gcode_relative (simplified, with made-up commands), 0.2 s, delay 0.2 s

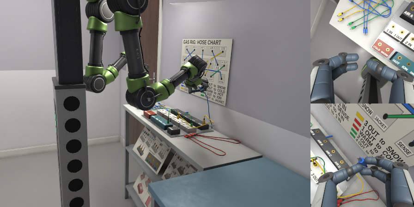R 589 -17 1085, 77 36 -53, 63 -58 52, 0, tips 0 -7 128, 12 13 132, -12 2 128. L 358 339 1060, 11 33 -94, 48 -84 -24, 16, tips 0 17 129, 12 -16 131, -12 -16 130. Base. Camera -215 -1118 1334, 41 88 -24, 91 -42 3

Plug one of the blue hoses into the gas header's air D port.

T1 G91 G1 X12.6 Y6.4 Z14.0 A5.0 B1.1 C-9.7 S0.6
T2 G91 G1 X0.0 Y0.3 Z-0.1 A0.0 B0.0 C0.0 S15.8
